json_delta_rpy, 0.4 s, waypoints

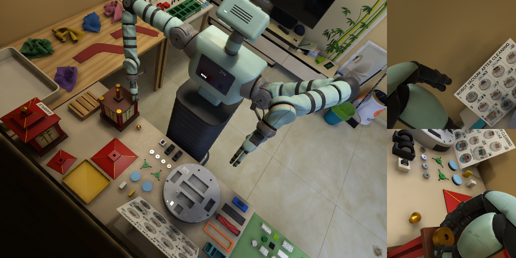R 221 -349 195, 0 0 -100, 69 73 0, 17, tips 11 24 104, 20 54 105, 5 53 104. L 365 292 640, 1 0 -100, -100 -1 -1, 81, tips 13 10 103, 18 -89 104, 3 -90 105. Base. Camera 816 234 1320, -51 -15 -85, -59 78 22

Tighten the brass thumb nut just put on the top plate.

{"right": {"position": {"x": 0.3, "y": 0.3, "z": -0.5}, "rotation": {"roll": 0.2, "pitch": -0.1, "yaw": -38.8}, "grip": 0.03, "thumb": {"thumb_x": 4.8, "thumb_y": 12.0, "thumb_z": -4.0}, "index": {"index_x": -1.1, "index_y": -6.3, "index_z": -1.8}, "middle": {"middle_x": 0.9, "middle_y": -2.7, "middle_z": -0.9}}, "left": {"position": {"x": -0.7, "y": -0.3, "z": 0.3}, "rotation": {"roll": 0.1, "pitch": 0.0, "yaw": 0.0}}, "base": {"forward": 0.0, "left": -0.1, "turn_left": 0.0}}
